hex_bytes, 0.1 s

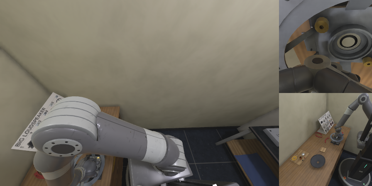R -291 799 74, 7 92 38, -100 5 8, 45, tips 0 30 123, 30 -53 61, 0 98 174, -30 -55 58. Base. Camera 864, 0 75 66, 100 0 0

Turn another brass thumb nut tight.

7E282A7E8800800800E2F8007F87E68008008008008008008008008008028007FC
